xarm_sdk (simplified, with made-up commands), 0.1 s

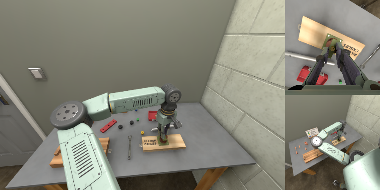R 617 -115 88, 0 0 -100, -48 88 0, 20. Base. Camera 246 0 548, 86 0 -51, 0 -100 0
arm.set_servo_cartesian([617.3, -114.5, 88.2, 179.7, -0.1, -151.2])
arm.set_gripper_position(142)
base.move(0.0, 0.0, 0.0)

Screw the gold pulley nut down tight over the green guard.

arm.set_servo_cartesian([615.3, -112.5, 88.2, 179.7, -0.1, -123.7])
